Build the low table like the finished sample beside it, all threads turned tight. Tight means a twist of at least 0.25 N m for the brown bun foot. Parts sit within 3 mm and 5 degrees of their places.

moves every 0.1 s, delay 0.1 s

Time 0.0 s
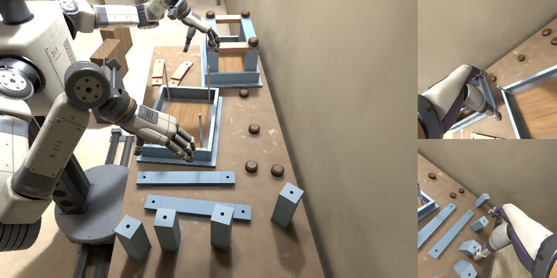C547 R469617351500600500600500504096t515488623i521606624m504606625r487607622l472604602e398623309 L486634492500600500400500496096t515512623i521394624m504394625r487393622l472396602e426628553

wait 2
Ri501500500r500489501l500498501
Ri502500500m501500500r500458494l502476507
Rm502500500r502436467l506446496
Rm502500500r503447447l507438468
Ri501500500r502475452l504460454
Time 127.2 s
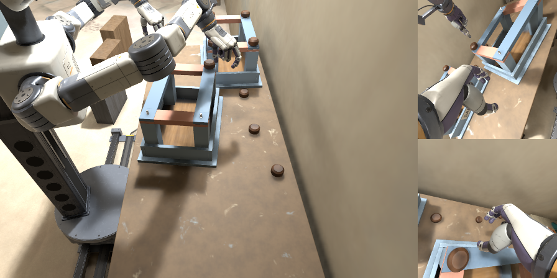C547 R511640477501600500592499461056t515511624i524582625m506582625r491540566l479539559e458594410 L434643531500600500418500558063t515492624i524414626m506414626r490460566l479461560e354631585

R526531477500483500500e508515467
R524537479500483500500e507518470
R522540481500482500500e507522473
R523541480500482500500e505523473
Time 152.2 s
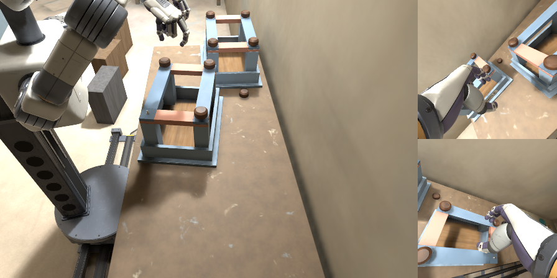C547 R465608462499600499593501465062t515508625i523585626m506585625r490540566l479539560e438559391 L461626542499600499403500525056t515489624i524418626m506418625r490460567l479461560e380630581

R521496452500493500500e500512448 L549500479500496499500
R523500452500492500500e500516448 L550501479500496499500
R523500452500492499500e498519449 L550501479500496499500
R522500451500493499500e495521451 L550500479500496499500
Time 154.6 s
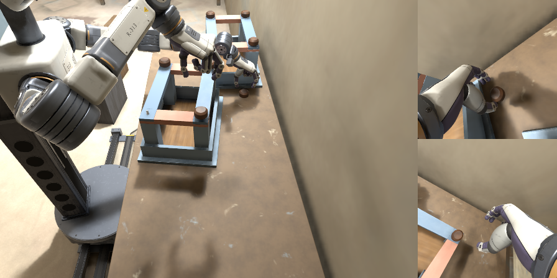C547 R488606411500600500600500492062t515508625i523585626m506585625r490540566l479539560e431580338 L534689510500600500400500495056t515489624i524418626m506418625r490460567l479461560e429644528

hold
hold
L500503500
L500506500
L500511500
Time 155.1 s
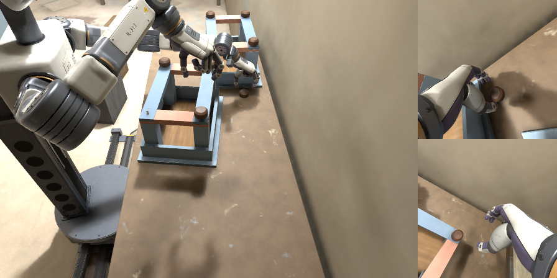C547 R488606411500600500600500492062t515508625i523585626m506585625r490540566l479539560e431580338 L534689510500600500400500495056t515489624i524418626m506418625r490460567l479461560e429644528

L499515500
L499518499
L499517499
L500512500
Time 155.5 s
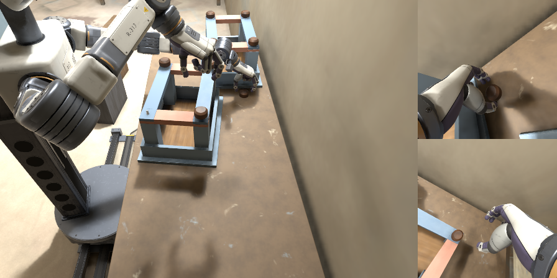C547 R488606411500600500600500492062t515508625i523585626m506585625r490540566l479539560e431580338 L534695510500600500400500495056t515489624i524418626m506418625r490460567l479461560e429646527

L500508500
L500505500499500500500
hold
hold
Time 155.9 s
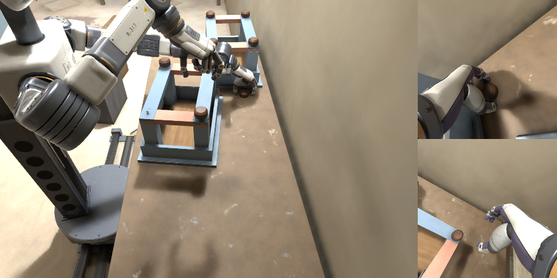C547 R488606411500600500600500492062t515508625i523585626m506585625r490540566l479539560e431580338 L534699510500600500400500495056t515489624i524418626m506418625r490460567l479461560e429648526

hold
Lt500488500i500512500m500512500
hold
Lt500488500i500511500m500511500
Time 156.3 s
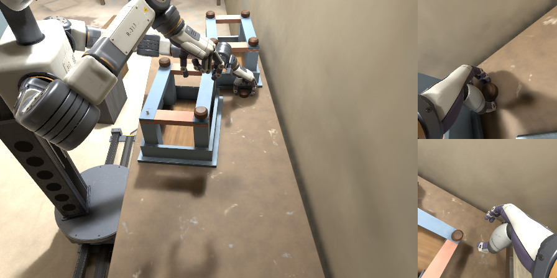C547 R488606411500600500600500492062t515508625i523585626m506585625r490540566l479539560e431580338 L534699510500600499400500495045t515484625i524423626m506423625r490460567l479461560e429648526

Lt500497499i499501499m500500499r500500499l500500499
Lt501491498i499502499m500502499r500500497l500500497
Lt501485497i499504499m500504498l501500497
L500497500t501486498i499506499r500500497
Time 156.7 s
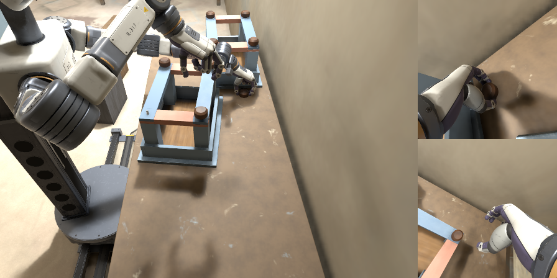C547 R488606411500600500600500492062t515508625i523585626m506585625r490540566l479539560e431580338 L534699510500600499400500495040t515481624i524426625m506425625r490460565l479461558e429648526

L500492500t501486498i499509499m500508498r500500497l501499497
L500483500500501500500r500500497
L500474500500502500500r500500497
L500462500500504500500t501486497r500500497l500500498
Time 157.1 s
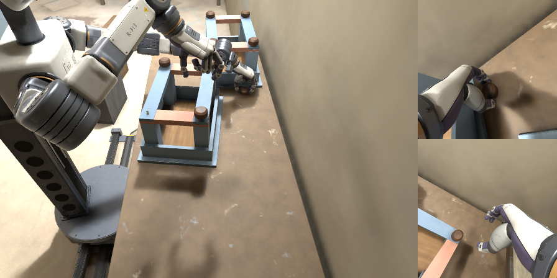C547 R488606411500600500600500492062t515508625i523585626m506585625r490540566l479539560e431580338 L534694510500600499400500496039t515480624i524427626m506426625r490460561l479460555e429647527

L500452500500505500500
L499448499500506500500i499507498r500499497l500500498
L498447498500506500500
L494448494500506501500
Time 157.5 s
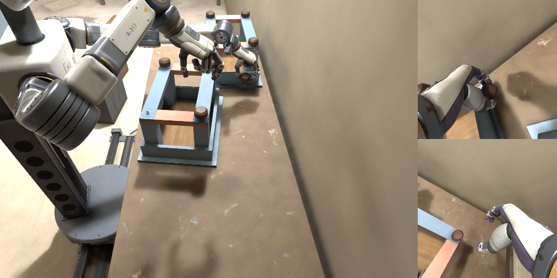C547 R488606411500600500600500492062t515508625i523585626m506585625r490540566l479539560e431580338 L534674510500600499400500503039t515480624i524427626m506426625r490459558l479460553e430639530

L489450490500507501500r499499498l500499499e500477508
L484452484500507500500
L479455480500507500500
L475458476500507500500
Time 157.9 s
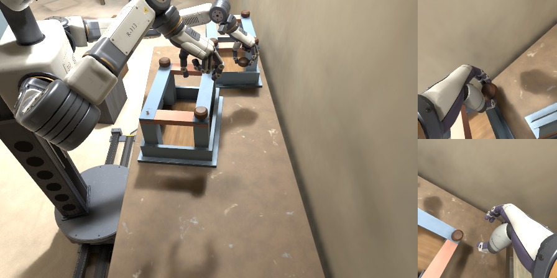C547 R488606411500600500600500492062t515508625i523585626m506585625r490540566l479539560e431580338 L528653505500600500401500513039t515480624i524427625m506426625r490458556l478459552e430630533

L474459475500507501500r500498499l500499499
L473462474500507501500
L471465472500507500500
L468473470500507500500e498491505
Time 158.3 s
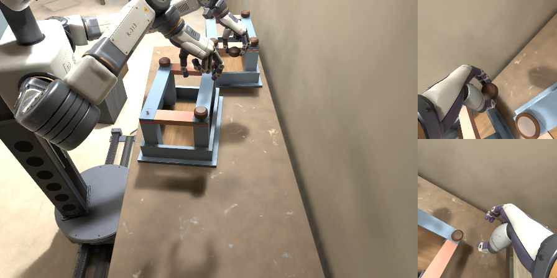C547 R488606411500600500600500492062t515508625i523585626m506585625r490540566l479539560e431580338 L517636494500600500403500524039t515480624i524427625m506426625r490457556l478458551e429625536

L466480468499507501500
L464489466499506501500
L462496463500507501500
L460499461500507501500
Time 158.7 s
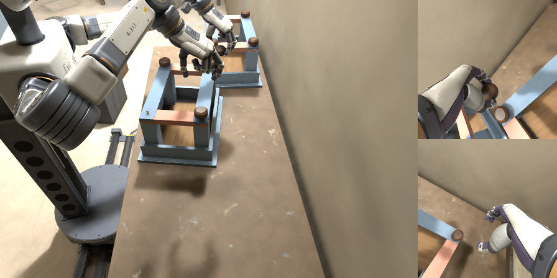C547 R488606411500600500600500492062t515508625i523585626m506585625r490540566l479539560e431580338 L502628480500600500406500533039t515480624i524427625m506426625r490457555l478458551e429623537

L460500461500507501500
L460500461500507500500e502497496
L460500461500507500500e501489499
L460500462499507500500e501483498
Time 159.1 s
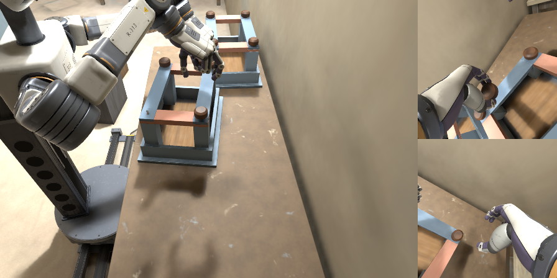C547 R488606411500600500600500492062t515508625i523585626m506585625r490540566l479539560e431580338 L484628463500600500409500542039t515480624i524427625m506426625r490457555l478458551e429625536

L460500462499507501500e502484495
L460500462500507501500
L460500461500507501500
L460501461500507501500
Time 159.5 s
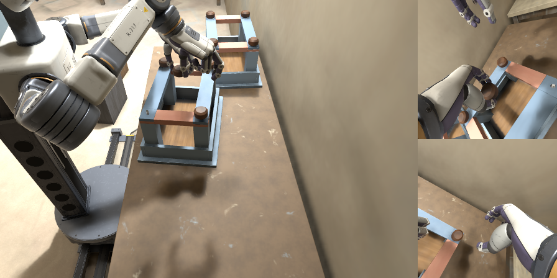C547 R488606411500600500600500492062t515508625i523585626m506585625r490540566l479539560e431580338 L467628447500600500414500552039t515480624i524427625m506426625r490457555l478458551e431619533

L462504463500506500500e505484483
L464510465500507500500e504485485
L467518469500507500500
L473524475499506501500
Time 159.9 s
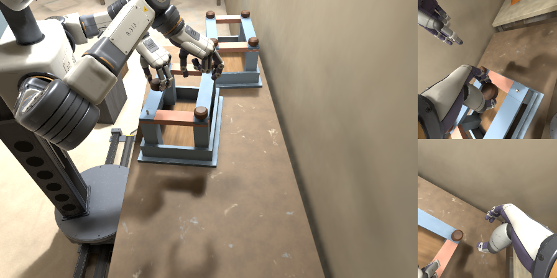C547 R488606411500600500600500492062t515508625i523585626m506585625r490540566l479539560e431580338 L451632431500600500420500560039t515480624i524427625m506426625r490457555l478458551e433614524

L480527481499504501500
L487524487500503500500t500486497
L493517493500502500500
L497509497
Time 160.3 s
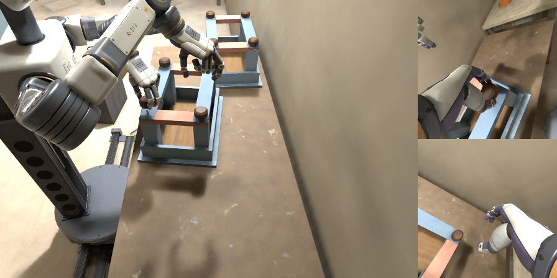C547 R488606411500600500600500492062t515508625i523585626m506585625r490540566l479539560e431580338 L443642424500600500424499565039t515480624i524427625m506426625r490457555l478458551e435619519

L499504500
hold
hold
hold
L501500500500500499500
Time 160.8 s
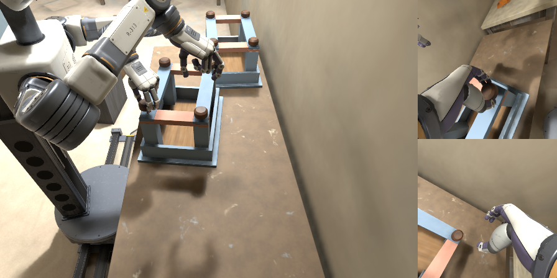C547 R488606411500600500600500492062t515508625i523585626m506585625r490540566l479539560e431580338 L442644423499600500424499565039t514480624i524427625m506426625r490457555l478458551e435621518

hold
L500501500499500499500
L499502500499500498500
L500502500499500498500
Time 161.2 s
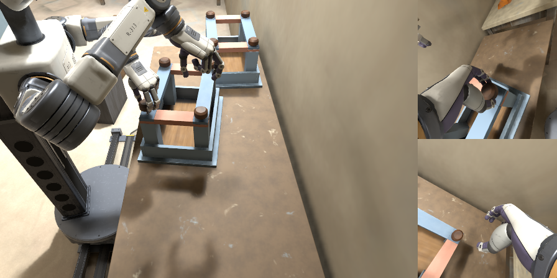C547 R488606411500600500600500492062t515508625i523585626m506585625r490540566l479539560e431580338 L443644423501600499424501565039t514480624i524427625m506426625r490457555l478458551e435621519

L500502500
L500503500
L500504500
L500504500
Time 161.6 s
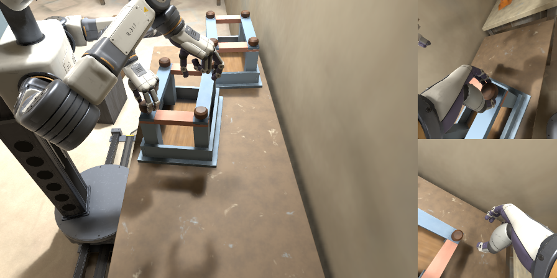C547 R488606411500600500600500492062t515508625i523585626m506585625r490540566l479539560e431580338 L443645423502600498424503565039t514480624i524427625m506426625r490457555l478458551e435622519

L500503500500501500500
L501502500500505499500
L501501501500509500500
L499501501500511500500
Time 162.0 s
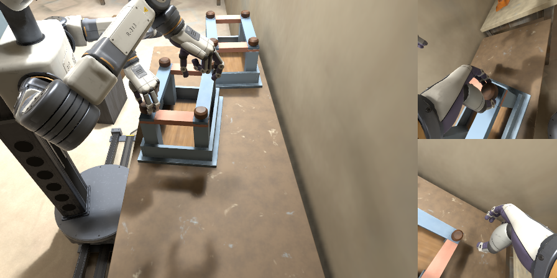C547 R488606411500600500600500492062t515508625i523585626m506585625r490540566l479539560e431580338 L443646423503600498427503569039t514481624i524427625m506426625r490457555l478458551e435623520

L498501500500512500500
L499501499500512500500
L501501498499511500500
L501501499499508500500
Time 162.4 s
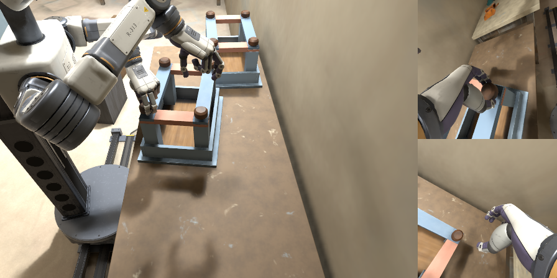C547 R488606411500600500600500492062t515508625i523585626m506585625r490540566l479539560e431580338 L443647423502600498440503580039t514481624i524427625m506426625r490457555l478458551e434625522

L500502501500504500500
Lt502485497i499506499
hold
hold
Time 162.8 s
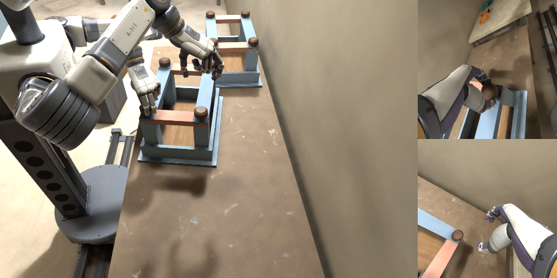C547 R488606411500600500600500492062t515508625i523585626m506585625r490540566l479539560e431580338 L443648423502600498445503583039t514481624i524427625m506427625r490457555l478458551e434627524

L500501500
L500502500
L500503500
L500503500500503500500
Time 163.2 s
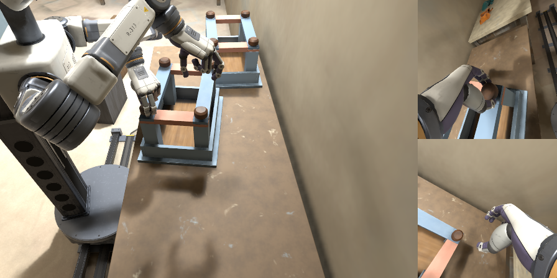C547 R488606411500600500600500492062t515508625i523585626m506585625r490540566l479539560e431580338 L443648423502600498445503583039t515481624i524427625m506427625r490457555l478458551e434627524

L500502500501520500500
L500501500501537500500
L500501500500545500500
L500501500499547500500
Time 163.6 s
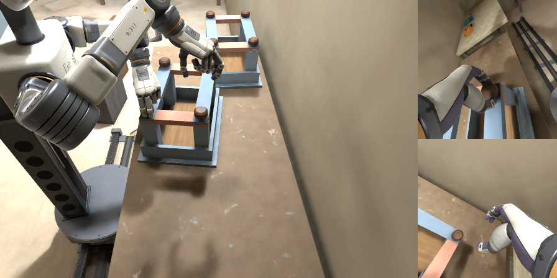C547 R488606411500600500600500492062t515508625i523585626m506585625r490540566l479539560e431580338 L443649423501600498478502597039t515480624i524427625m506426625r490457555l478458551e433630525

L499501500499547500500
L499501500500544500500
L499501500500529500500
hold
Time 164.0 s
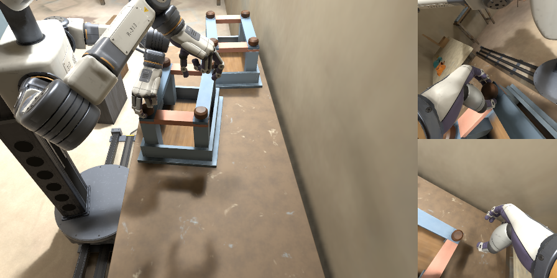C547 R489606411500600500600500492062t515508625i523585626m506585625r490540566l479539560e431580338 L443649423500600497541502591039t515480624i524427625m506426625r490457555l478458551e434634518

L499501500500502500500
hold
Rt500499500 Lt500489498i500505499m500506498
Rt501504500i500498500m500498500r500500499l500500499 Lt500496500i500502500m500502500
Rt500502500r499500500l500499500 Lt500501500i500499500m500499500
Rt500505500m500497500r500500499 Lt500503500i500496500m500497500
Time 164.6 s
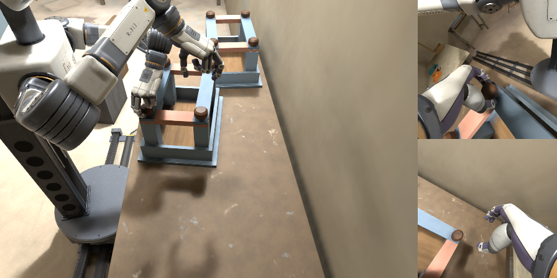C547 R488606411500600500600500492062t515508625i523585626m506585625r490540566l479539559e431580338 L442649423500600497545503589039t515481624i524427625m506426625r490457555l478458551e435634515

R499500501t500499500i501501500m500499500r500500501 Lt500505500i500494500m500495500
R497500501500498500500t500499500i501500500 L500500501t500508500i500491500m500491500r500502504l500502503
R495500502500495500500t500499500 L501498501m500493500l500501503
R490499503500492500500i500499500 L501493501t500504500r500502507l501502506
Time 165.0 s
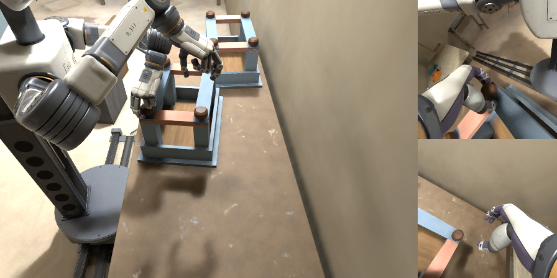C547 R488606411500600500600500493058t515510625i524584626m506583625r490540566l478538560e431580338 L442649423500600497545503589050t515486624i524421625m506421625r490457556l478458551e435634516

R485500504500489500500l500501500 L502488502500499500500t500501500r500500504l501501502
R480500505500485500500 L506483508500498500500r500500503l501502504
R477500506500482500500 L512479517501496500500r500500502
R477500506500482500500 L520480527501494500500r500500502l500500504
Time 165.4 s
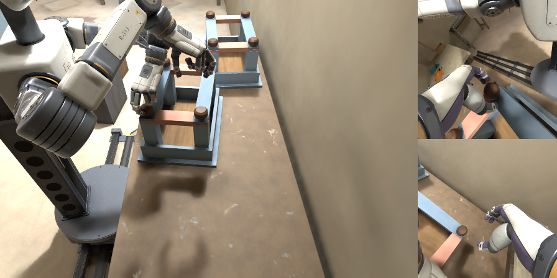C547 R482606413500600500600500509058t515510625i524583626m506583625r490540567l478539560e429582335 L444644425500600497543503590058t515490624i524417625m506417625r490459562l479461556e435632516

R477501507500481500500e492507489 L527484535500493500500r500500502l500500502
R478504507500481500500 L531491541500492501500r500500502
R480508506500482500500 L532497543501492501500
R482512505500482501500 L534500544501492500500r500501501
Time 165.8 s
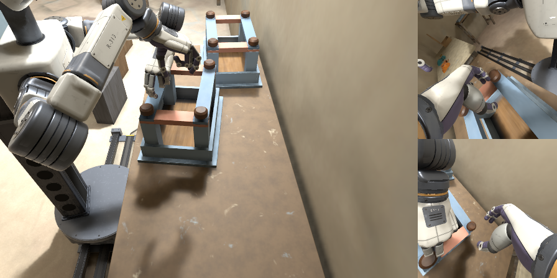C547 R472607415501600500593499536058t515510625i524583626m506583625r490540567l478539560e426586330 L454637439499600498534502594058t515490624i524417625m506417625r490459565l478461559e433628525

R483515504500482501500 L534501544501491500500e492496523
R484518504501482500500 L534500544501491500500e492494521
R484518505501482500500 L533500544501492500500e493494517
R485518504500482500500 L534500544501492499500
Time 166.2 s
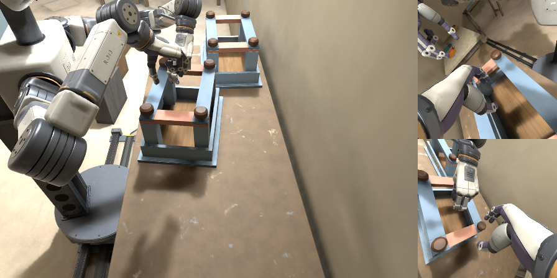C547 R464613417501600500580500560058t515510625i524583626m506583625r490540567l478539560e425592326 L469638458499600499522502598058t515490624i524417625m506417625r490460566l478461559e430627535

R485519504500482500500 L534500544501491499500
R485519504500481500500 L534501545501491500500
R485519504500481501500 L532503542501492500500
R485519504500482501500 L527505536501493500500
